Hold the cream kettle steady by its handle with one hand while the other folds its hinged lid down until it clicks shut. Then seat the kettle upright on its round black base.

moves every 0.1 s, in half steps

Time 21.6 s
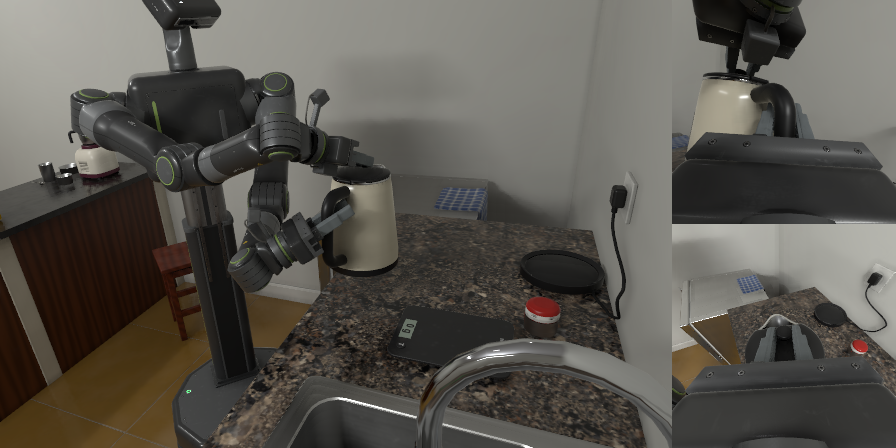C523 R511566471568541561570489429025e416564478 L502580445587456523525499403023e452597506

L496488500510500493500
hold
hold
R490494502500500500518
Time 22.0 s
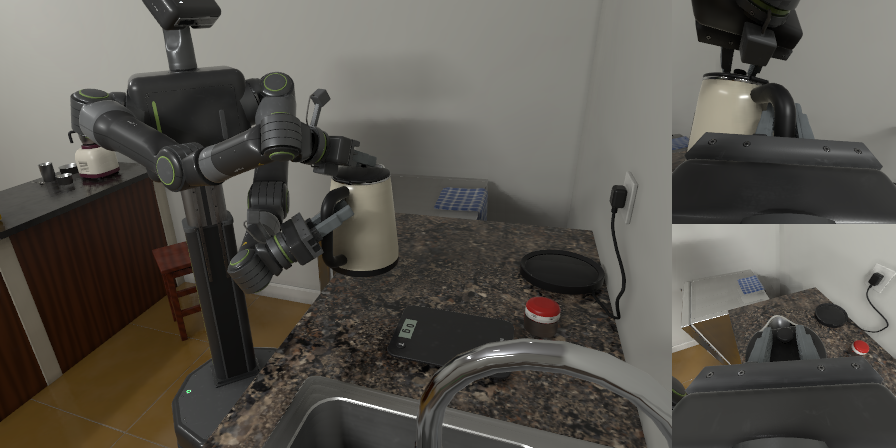C523 R512566471568541561570490429034e416564479 L502580445586455523525499403023e453597506

R486488498
R476478491500498500507 L502490504
R464466484 L511494504508502494500
R447456481 L525496506508506494500
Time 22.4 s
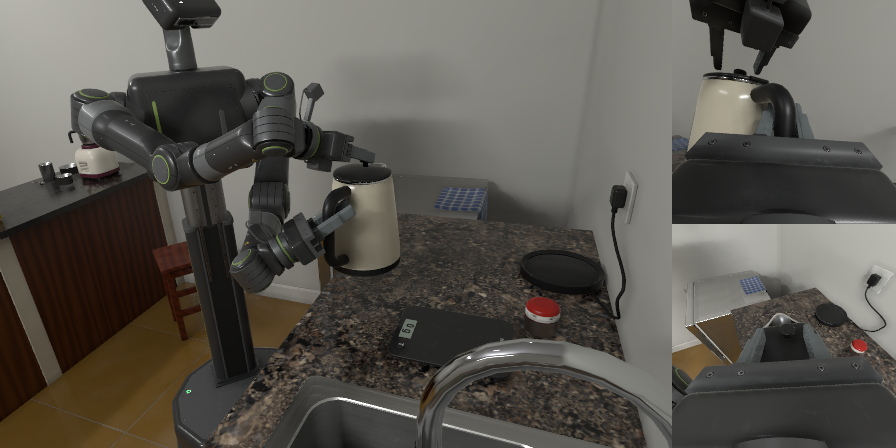C523 R508562468567541562570490430055e414563476 L503580445586455522525499403023e453597506

R429452480 L544498508508510494500
R420456485 L563502512508512494500
R420466489500498500500 L580504515508516494500
R433476494 L593504520508516494500
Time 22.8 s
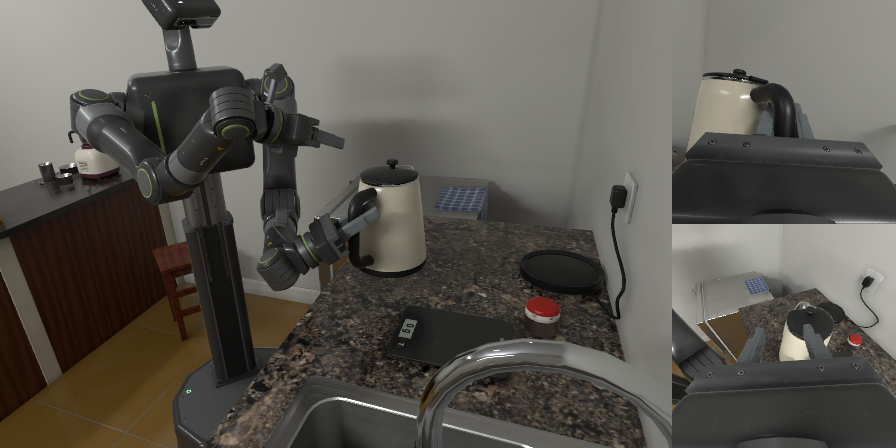C523 R492554464567541561570490430055e407569471 L517583446588454513515499401023e460605513

R453486500500498500500 L597504523508516494500
R473492504 L598504525509518496500
R486496504500498500500 L597504528507520497500
L595502528506520495500
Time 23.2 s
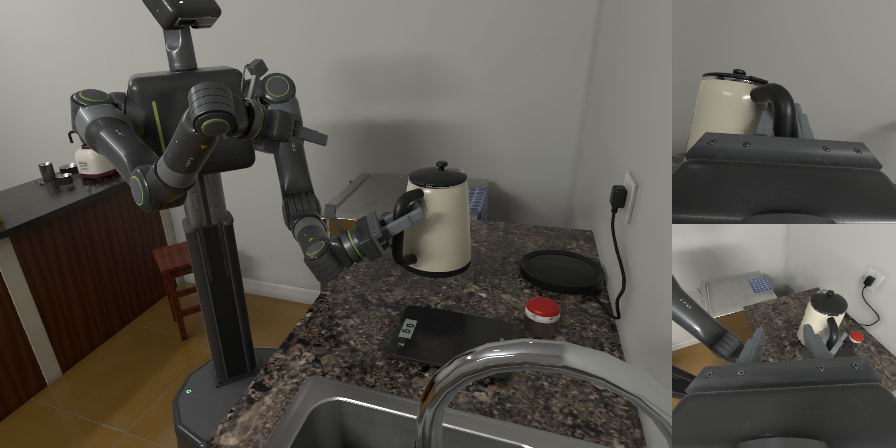C523 R486552463567541562571490430055e404571469 L539586451589454500500499400023e472612523

L597502528508520494500
L594500527508520494500
L595500528506522495500
L595500528506522495500
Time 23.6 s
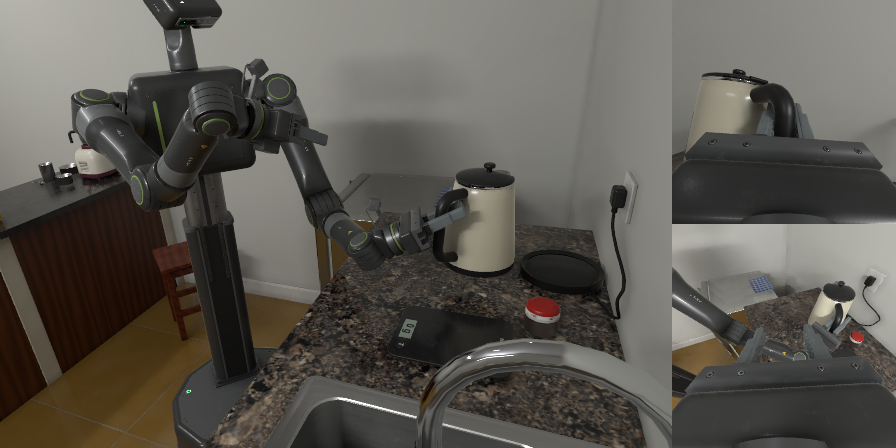C523 R486552463566541562571490431055e404571469 L561589456588455485483499402023e486615534

L594498531506520493500
L593496534506520493500
L592494536506520495500
L591492539506518493500
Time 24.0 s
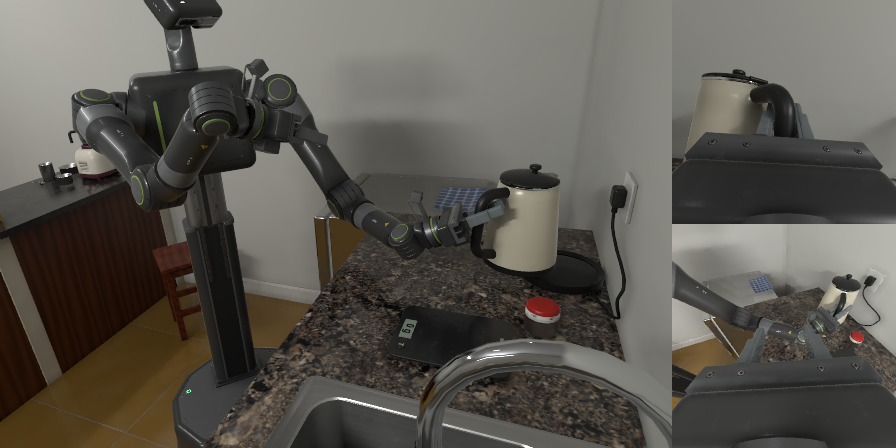C523 R487552463566541562571490431055e404571469 L583592462584456469465499406023e501613545

L588490541506518493500
L580490540506516493500
L566492537504514494500
L548494531503510492500
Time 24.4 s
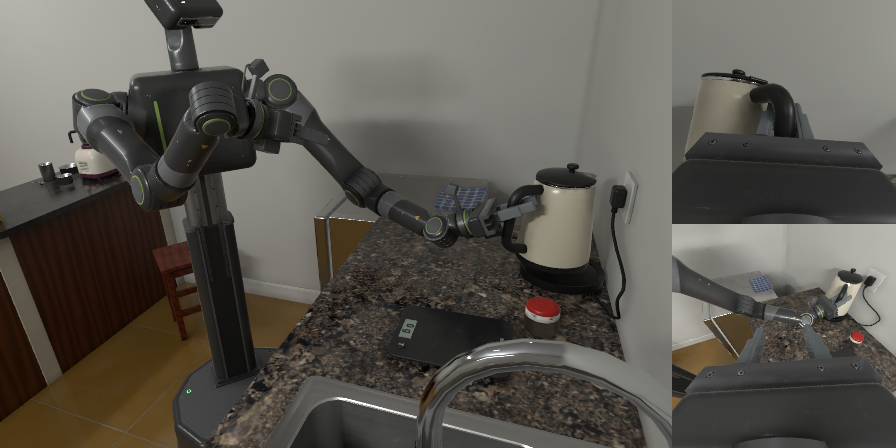C523 R487552463566541562571490431055e404571469 L601594470579456457452500412023e512606552

L531496523503506492500
L513494514
L500492509
hold
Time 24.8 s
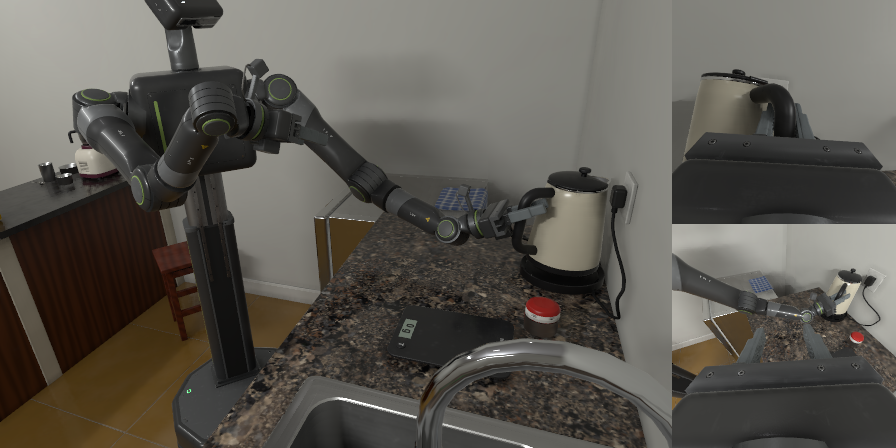C523 R487552463566541562571490431055e404571469 L607597472578457455449500414023e515604551

L492484506
L493482508502500490500
L493482508501500488500
L492482506499500489500
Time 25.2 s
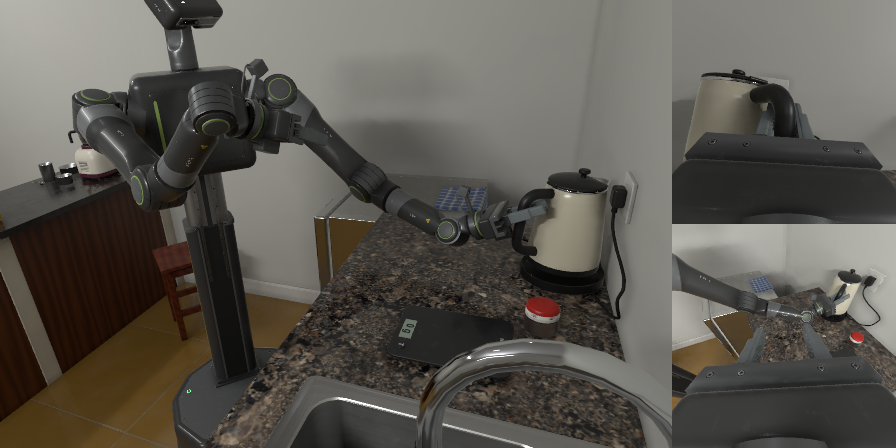C523 R486552463566541562571490431055e404571469 L607597472577456455449499414023e515604551

hold
hold
L491482504501498488500
hold
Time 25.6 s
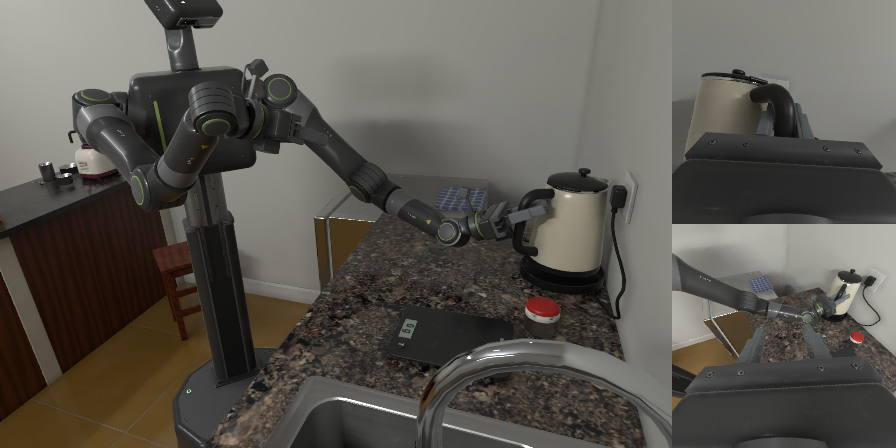C523 R486552463566541562571490431055e404571469 L607597472577455455449499414023e515603550

R489494505
R487494506
R487494506
L490482507
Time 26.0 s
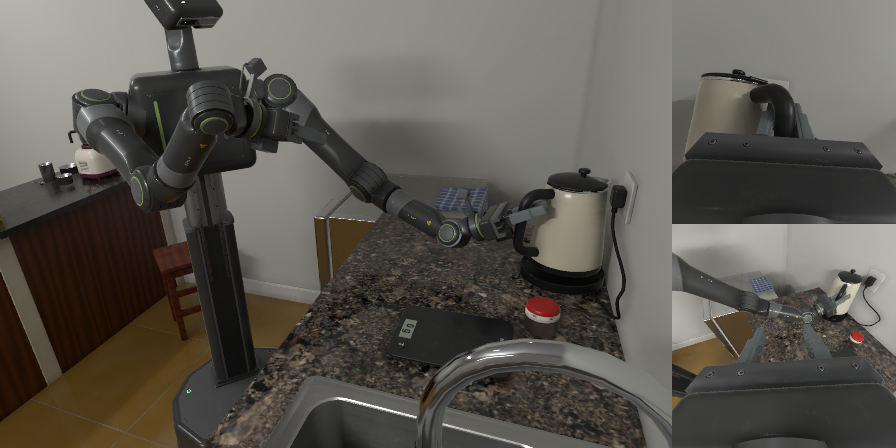C523 R486551463566541562571490431055e403572469 L607597472577454456449499414023e515603549

hold
hold
L489488505502500490500
L489492505
